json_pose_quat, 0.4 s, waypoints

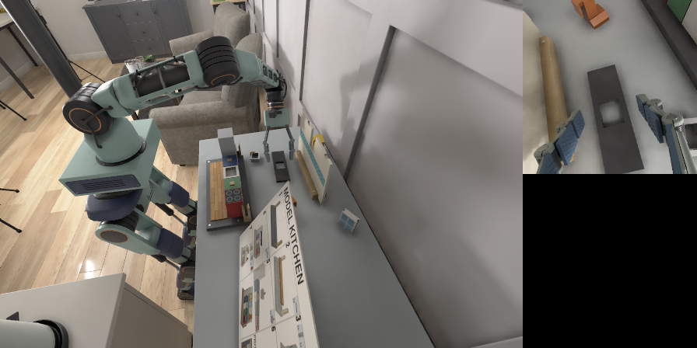R 548 73 49, -2 -57 -82, -100 4 0, 80. Base. Camera 429 -610 698, 4 68 -73, 99 -12 -5
{"arm": {"position": [0.548, 0.073, 0.049], "rotation": [0.217, 0.663, -0.686, 0.207], "gripper": 0.080}, "base": [0.000, 0.000, 0.000]}

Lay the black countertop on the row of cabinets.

{"arm": {"position": [0.549, 0.065, 0.028], "rotation": [0.216, 0.666, -0.683, 0.209]}}
